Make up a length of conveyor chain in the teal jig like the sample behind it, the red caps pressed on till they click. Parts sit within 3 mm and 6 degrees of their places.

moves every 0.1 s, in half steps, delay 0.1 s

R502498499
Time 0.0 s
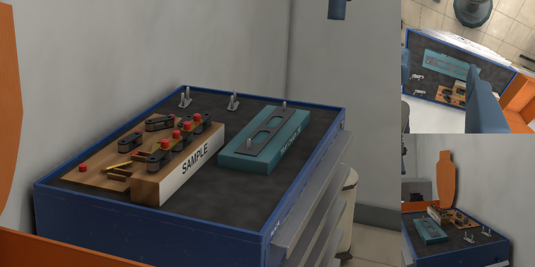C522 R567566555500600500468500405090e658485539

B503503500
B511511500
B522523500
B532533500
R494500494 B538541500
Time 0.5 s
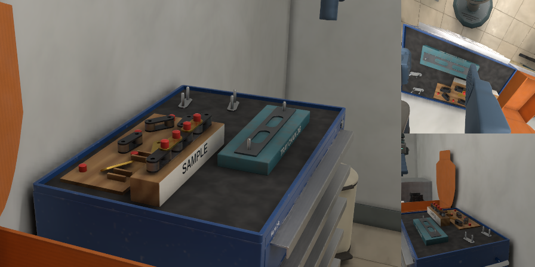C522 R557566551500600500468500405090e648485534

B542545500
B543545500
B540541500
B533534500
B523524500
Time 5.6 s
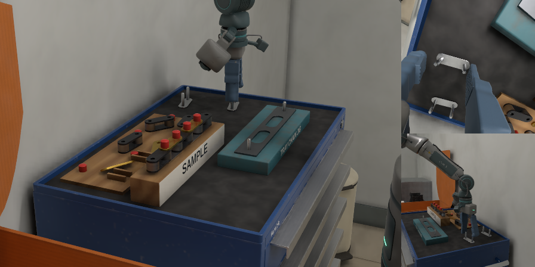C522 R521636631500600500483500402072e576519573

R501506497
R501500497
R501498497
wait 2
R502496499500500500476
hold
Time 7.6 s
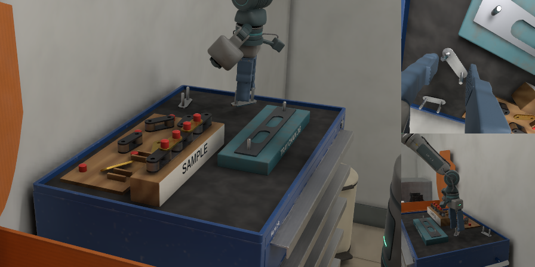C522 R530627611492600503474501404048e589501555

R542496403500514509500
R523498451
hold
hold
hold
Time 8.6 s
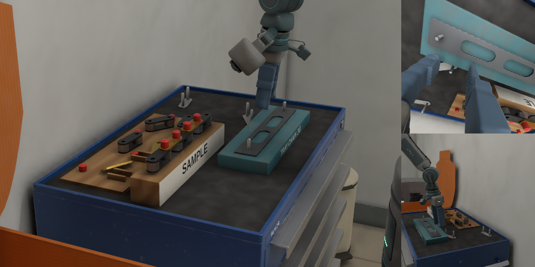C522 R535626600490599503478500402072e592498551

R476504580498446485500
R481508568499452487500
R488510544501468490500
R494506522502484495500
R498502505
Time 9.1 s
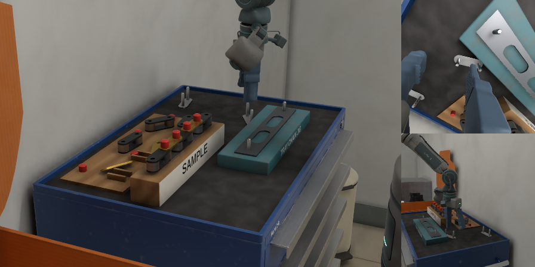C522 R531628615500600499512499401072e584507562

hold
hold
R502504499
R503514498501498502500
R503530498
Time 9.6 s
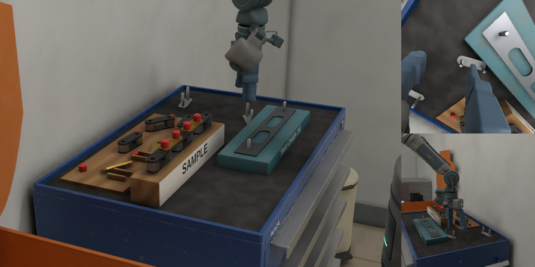C522 R531630616500600500513500401072e584507563

R504540495
R503540498
R503528505
R500514516
R497502527
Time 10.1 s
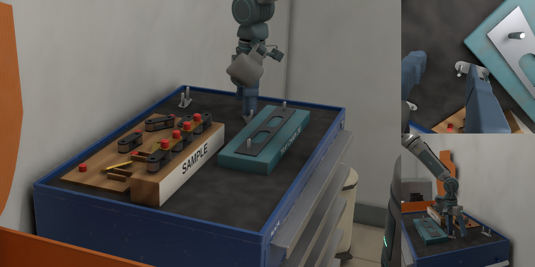C522 R531639617500600500513500401072e581511566

R494498535
R495498537
R497498531
R498496522502498499500
R500496512
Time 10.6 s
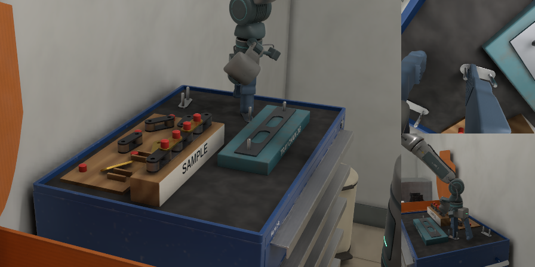C522 R530639625499600500513500401072e580515571

hold
R502490499
R502480495
R502462483
R504452470
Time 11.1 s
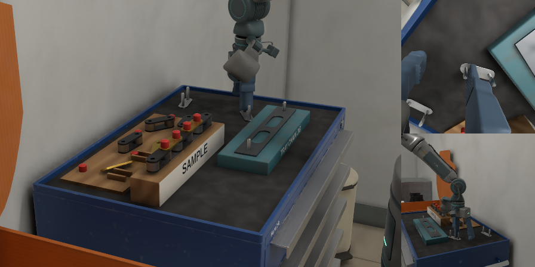C522 R530635625500600500514500401072e581513569

R507454455
R509466447
R508480449
R507490459
R506496474
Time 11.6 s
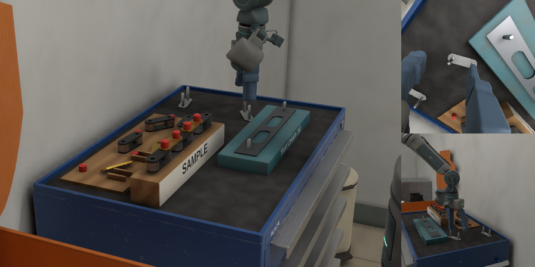C522 R531628615500600501514501401072e585506561

R504496486
R502498495
hold
hold
hold
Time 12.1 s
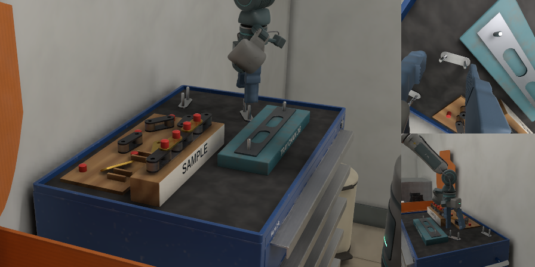C522 R531628613500600500514500401072e585505560

R503502496
R503508496
R502522495500498500500
R503532496
R503536496
R501530497
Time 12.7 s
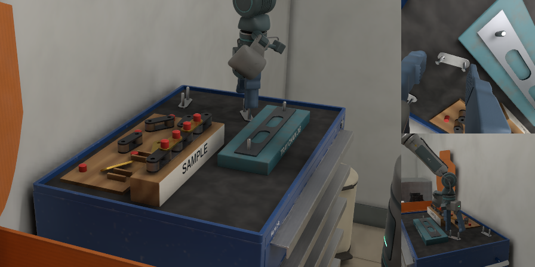C522 R532634613500600500515500401072e583508562

R501518497
R501508497
hold
hold
hold
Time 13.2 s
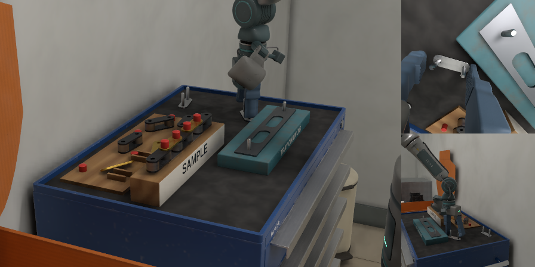C522 R532638613500600500515500401072e581509563

R501496497500500500476
hold
hold
hold
hold
hold
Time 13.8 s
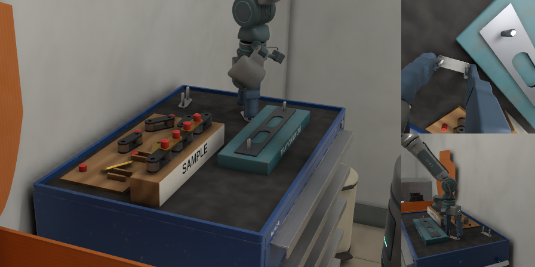C522 R532638613500600500515500401058e581509563

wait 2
R502488499
R503476496
R504452491501504502500
R507434480500510504500
R517430452499526507500
R528442423500542512500
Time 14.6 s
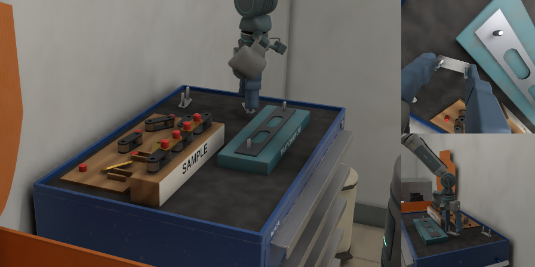C522 R532628610498600500510500401058e588502557

R535464403502554515500
R536482397503556517500
R534504412501548513500
R525516433501536511500
R515520462501522506500
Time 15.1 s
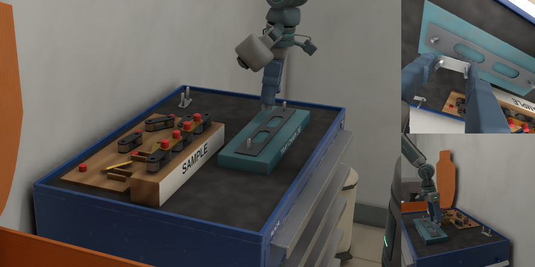C522 R541623588487599505467501405058e600492541

R507514480499510503500
hold
hold
R502498499
hold
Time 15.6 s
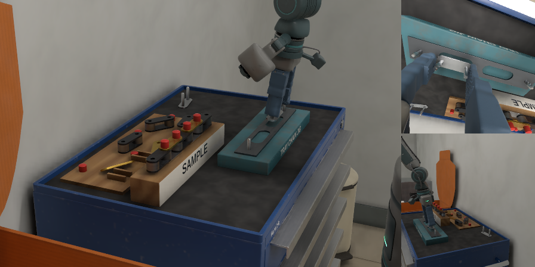C522 R542626585485599506461500408058e600492541

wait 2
R501500497
R499504498503502501500
R499508498
R501506497
R502504499500500500500
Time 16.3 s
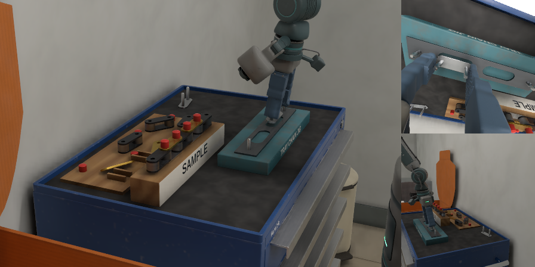C522 R541628585485599507460501408058e599492541

R502504499
R502504499
R503504496
R503502496499500498500
R503502498497500495500
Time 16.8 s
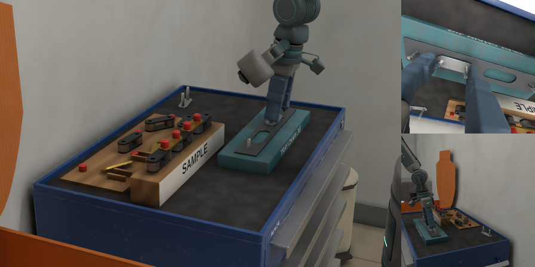C522 R542630585486599507460500408058e598493542

R502502499496500489500
R502502499494500485500
R499502498493500483500
R499502498494500485500
R499502498497500490500
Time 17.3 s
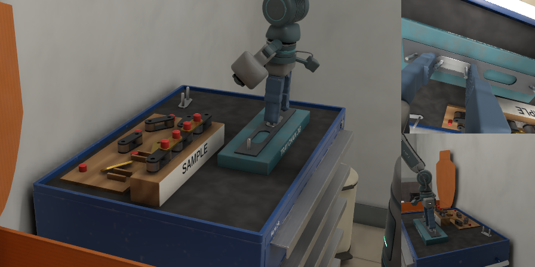C522 R541630585497600502460500408058e593495545

hold
hold
R501500497500500500514
hold
R501498497
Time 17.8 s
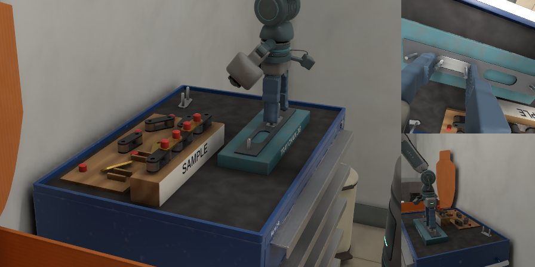C522 R541630585500600500460501408069e591496546

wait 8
R502498499
hold
hold
hold
R500488496
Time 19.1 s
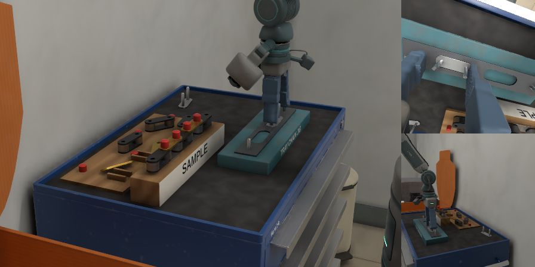C522 R541630585500600501460501408072e592496545

R499474494
R499452494
R496440500501498502500
R479444521
R459460541500496500500
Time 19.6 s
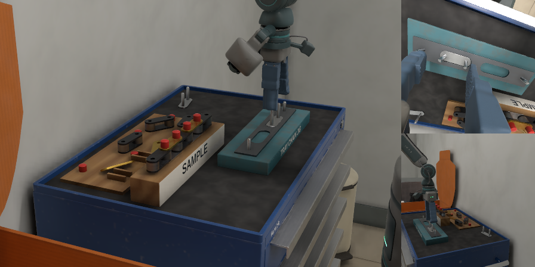C522 R539620586499600501461501408072e596493542

R431480569499492498500
R411494587499490498500
R402500599500490500500
R400498600501490502500
R400498600501490502500
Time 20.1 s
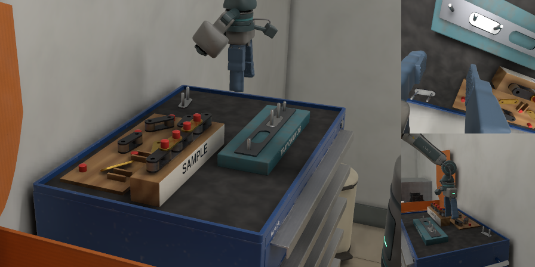C522 R515617610500600500469500405072e581505556

R399500598501490502500
R401514597501490502500
R407528589501492502500
R425544572501492502500
R444550552502494503500
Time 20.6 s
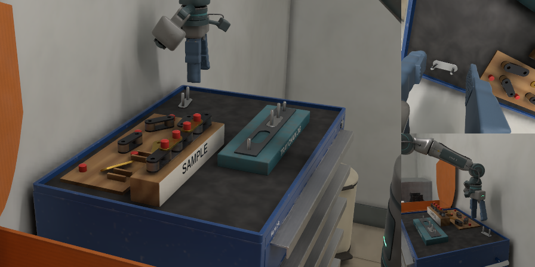C522 R494623631501600499476499403072e563531572

R466540530
R483522514
R495506503
hold
hold
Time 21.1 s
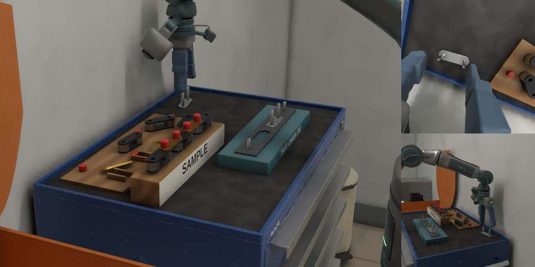C522 R489629635499600500477500403072e560540576

hold
R503502498
R504508500
R506522499
R503530498
R503532498
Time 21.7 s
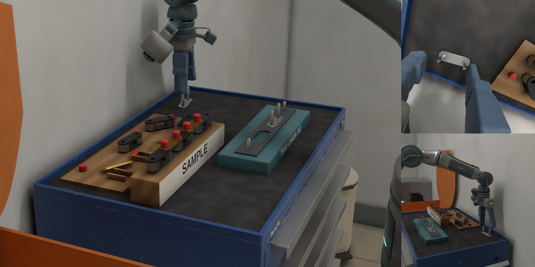C522 R490633636500600500477500403072e559541577

R502526499
R503518496
R503508496
hold
hold
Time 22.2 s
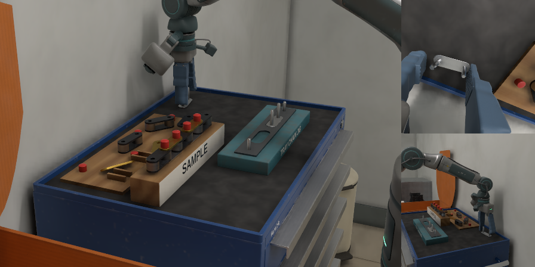C522 R490638636499600500477500403072e559543577

hold
R501498497502500499476
hold
hold
R503496496
hold
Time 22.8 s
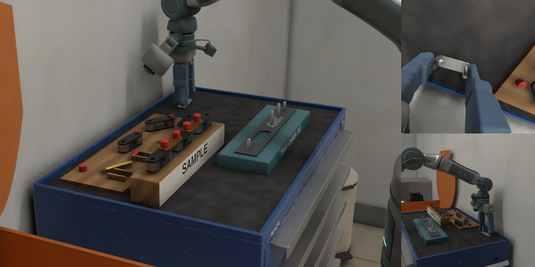C522 R490638636500600501477501403058e558543577

hold
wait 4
R503494496
hold
hold
hold
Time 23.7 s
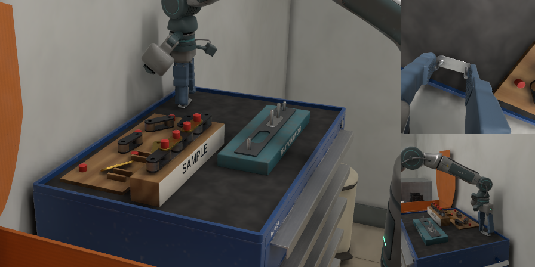C522 R490638636500600501477500403058e559542577

R507486487
R516470471501500502500
R534446438500504504500
R553432406501506506500
R568438380502508508500
R574456369501508506500
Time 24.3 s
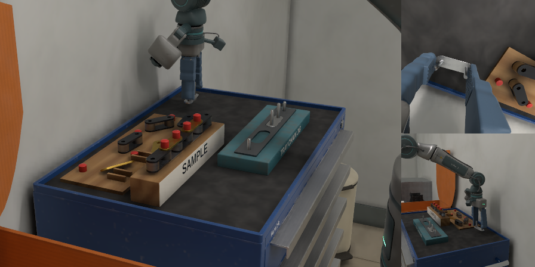C522 R497628622496600502474501403058e569519565

R574478367501508506500
R574492367501508506500
R576498366501508506500
R576496366501508506500
R574496369501508506500
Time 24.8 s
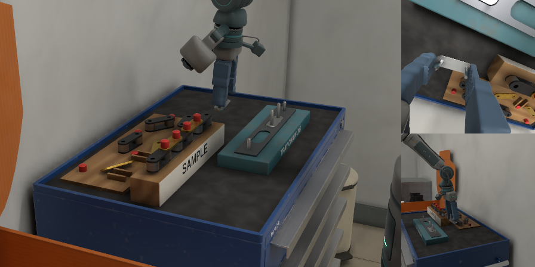C522 R518624586489599505467501406058e586498544

R570498376501508506500
R559502396500508504500
R545506420499506503500
R527508450
R515508473
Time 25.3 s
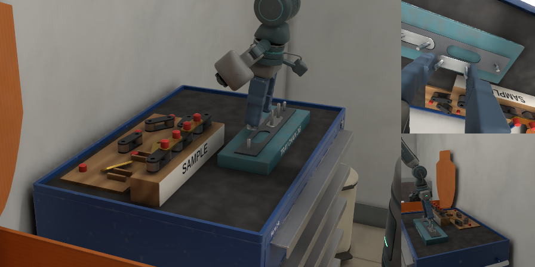C522 R530625563485599507461501408058e597491532

R507504492500500500500
hold
R502498499
R502498499
hold
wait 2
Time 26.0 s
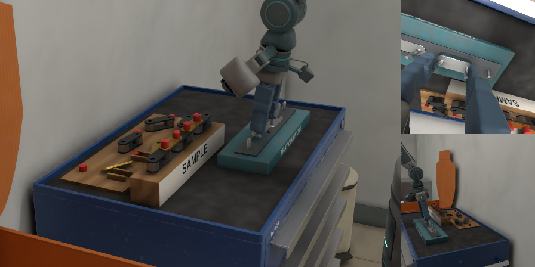C522 R531626561485599507461501408058e597491531

hold
hold
R503498501
hold
hold
R502498499
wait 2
R500502500
R500506500
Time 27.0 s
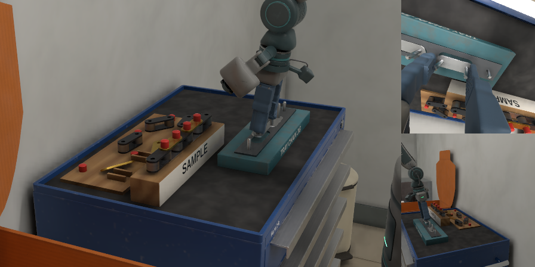C522 R531627562485599507461501408058e597491532

R500506500
R502506499
R502506499
R502506499
R502504499
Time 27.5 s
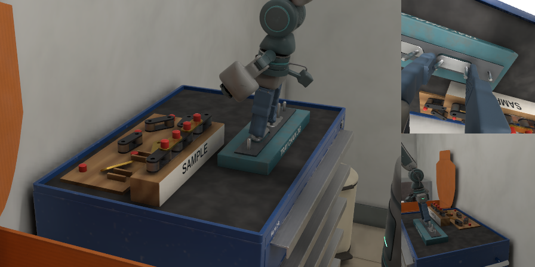C522 R531629562485599507461501408058e595492532

R504502500
R504502500499500498500
R503502498497500495500
R502502499494502490500
R500500500494500485500
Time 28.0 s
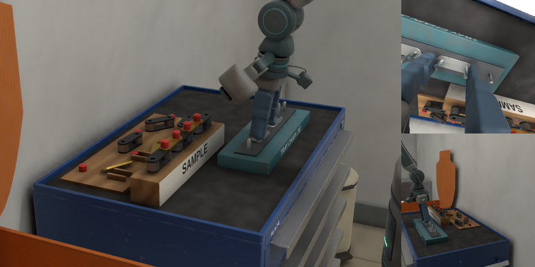C522 R531630562490599504461500408058e593493534

R500500500493500483500
R500500500494500485500
R502500499497500490500
hold
hold
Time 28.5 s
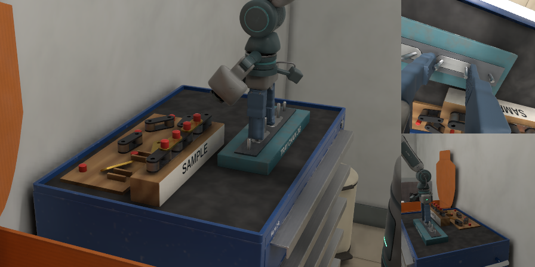C522 R531631562499600501461501408058e588495535

R501498497500500500514
hold
hold
hold
hold
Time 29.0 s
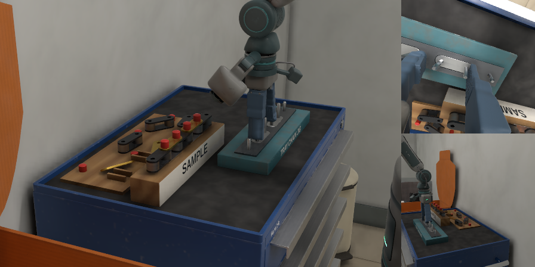C522 R531631562500600501461501408072e588495535

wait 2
R501486497
R499474494
R497452495
R496440500500496500500
R475446516500484500500
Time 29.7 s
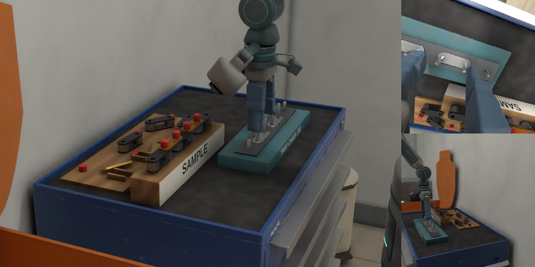C522 R530621561499600501463501407072e593492533

R448464534498470501500
R413484553497454499500
R389494567500442500500
R379498575500434500500
R379500575500434500500
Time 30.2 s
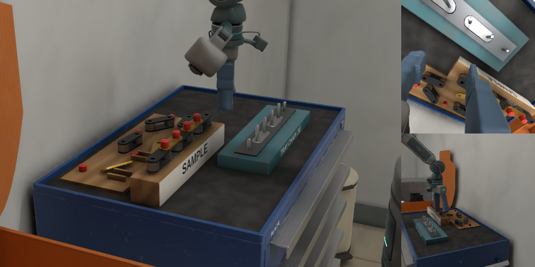C522 R508618575500600500502500400072e579501541

R383512573500436500500
R389528567501438502500
R408544556501448502500
R432552543501462502500
R461542524502478503500
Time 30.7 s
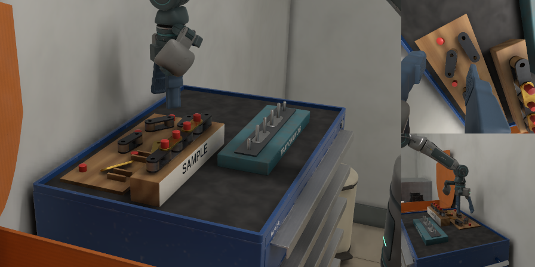C522 R481627591501600499550498414072e559521552

R481524511502488503500
hold
R500500500
hold
R502498499
hold
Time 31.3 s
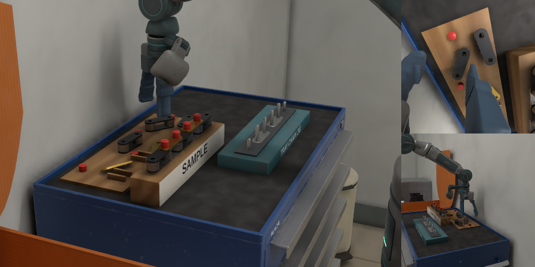C522 R480630592500600500553500415072e557524554

R502500499500502500466
R502504499
R500514500
R500526500
R501534502502502499500
R503534501
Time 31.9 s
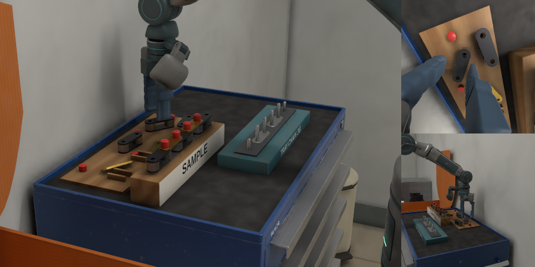C522 R479634593500600499552500415038e555527555

R502524499
R500512500
hold
hold
R502498499
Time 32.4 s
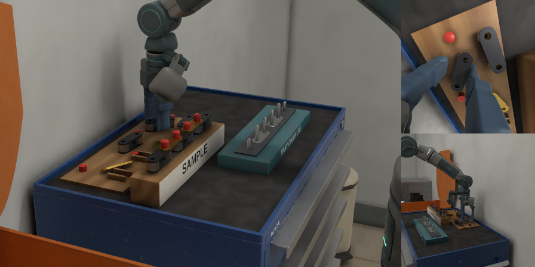C522 R479638593500600500552500414038e554528555

hold
hold
R502498499500500500462
hold
hold
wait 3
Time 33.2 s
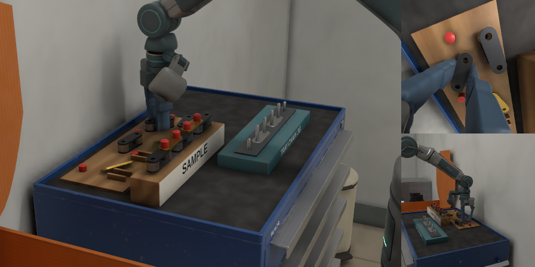C522 R479639593501600500551500414021e554529555

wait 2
R503488498
R507476496501498502500
R524450494501494502500
R548432487500486500500
R583424481499476498500
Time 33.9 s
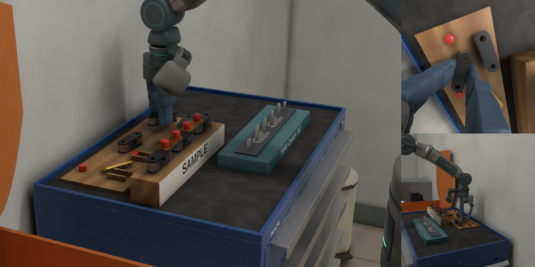C522 R484631592500600500555500417021e559521553

R611434472499468498500
R629454469499464498500
R635474468499462498500
R638490468498462497500
R635494468498462497500
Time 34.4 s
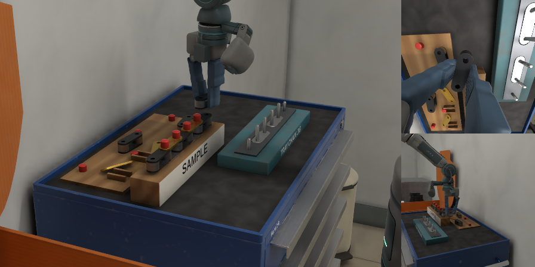C522 R514621585500600500578500437021e581501546

R628496470498464497500
R615496472499468498500
R589498478501474497500
R565498484501482497500
R536500491501490497500
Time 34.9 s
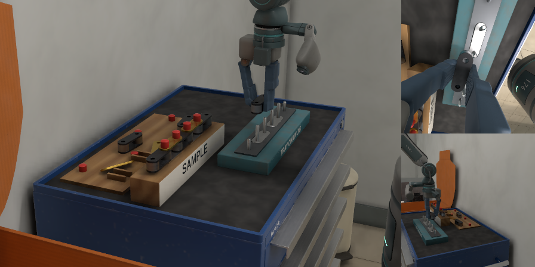C522 R540621579501600500591499459021e596493540

R518500495499496498500
hold
hold
hold
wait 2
R502498499501500502500
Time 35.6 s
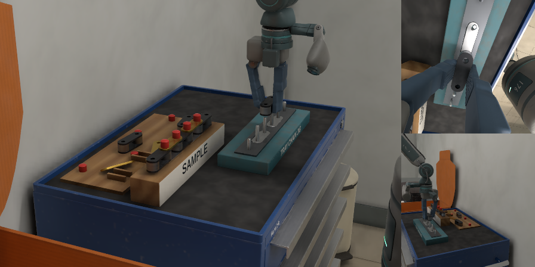C522 R542622579502600499592498460021e597492539

R502498499502500503500
R502500499
R503500496
R501504497
R501506497
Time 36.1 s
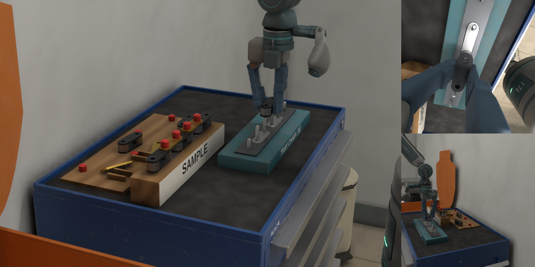C522 R542623579500600500592500460021e597492539

R502508499
R502508499
R502508499
R501506497
R501506497
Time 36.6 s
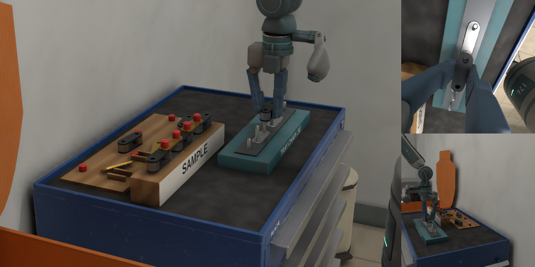C522 R542626579500600500592499460021e595493541

R502506499
R502508499
R502508499
R503508496
R503508496
